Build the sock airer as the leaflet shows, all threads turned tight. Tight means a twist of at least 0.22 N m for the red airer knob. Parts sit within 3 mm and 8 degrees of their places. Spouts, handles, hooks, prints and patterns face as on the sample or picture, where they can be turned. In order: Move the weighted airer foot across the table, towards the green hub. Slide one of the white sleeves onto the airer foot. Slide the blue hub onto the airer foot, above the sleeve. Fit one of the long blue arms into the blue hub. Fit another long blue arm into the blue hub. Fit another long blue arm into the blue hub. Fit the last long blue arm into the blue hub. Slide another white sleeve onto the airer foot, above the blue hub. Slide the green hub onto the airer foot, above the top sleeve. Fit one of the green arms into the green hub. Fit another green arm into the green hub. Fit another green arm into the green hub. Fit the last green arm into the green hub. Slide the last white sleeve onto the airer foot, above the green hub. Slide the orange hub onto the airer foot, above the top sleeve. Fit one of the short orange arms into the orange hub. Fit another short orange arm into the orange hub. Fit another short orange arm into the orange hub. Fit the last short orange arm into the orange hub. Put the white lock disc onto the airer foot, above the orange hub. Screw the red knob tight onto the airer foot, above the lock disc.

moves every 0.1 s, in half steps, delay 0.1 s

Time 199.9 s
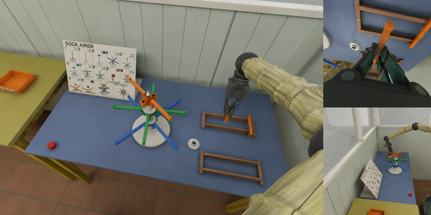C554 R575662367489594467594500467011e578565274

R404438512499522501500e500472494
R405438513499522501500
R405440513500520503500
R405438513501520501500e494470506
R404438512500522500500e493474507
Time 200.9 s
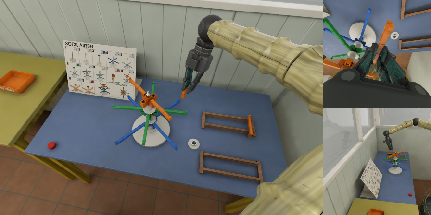C554 R524628373477594474575500434011e574548277

R408448508499520501500
R411458502500518500500e486476511
R424482490500512500500e493492507
R440504480500508503500
R459514481500504503500
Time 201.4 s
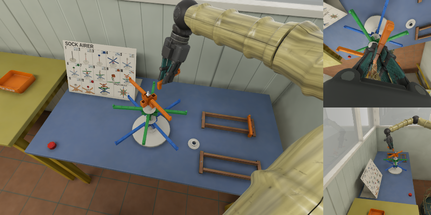C554 R501621372473594477565500424011e570542280

R476514487
R489508491
hold
R500500500
hold
hold
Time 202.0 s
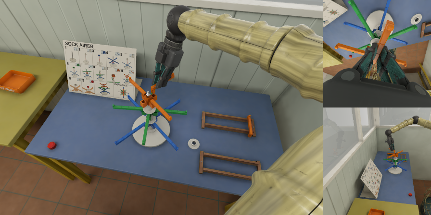C554 R498623370472593477564501423011e570542280

hold
R500506500
R499512501
R499518501
R500518500
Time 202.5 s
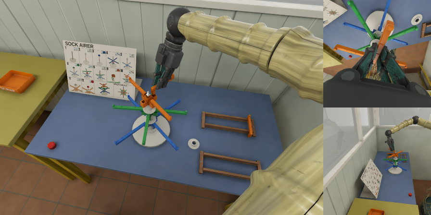C554 R498625370472593477564500424011e570543280

R500516500
R500514500e500514506
R499516501499500501500
R500516500
R499518499
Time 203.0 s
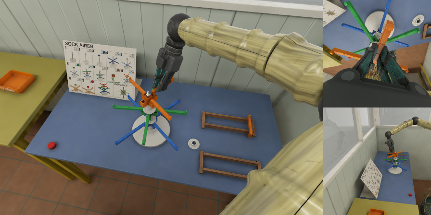C554 R499629370471593476565501424011e570546281

R499522499500500500500
R499524499499500501500
R499526499497500503500
R499524499
R497522500500500500500
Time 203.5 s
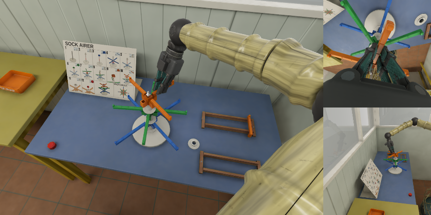C554 R499633370469591475564501424011e570548282

hold
hold
R499508499499500499510
R499500499500500497518e501504499
R497496500501500499500e501502499
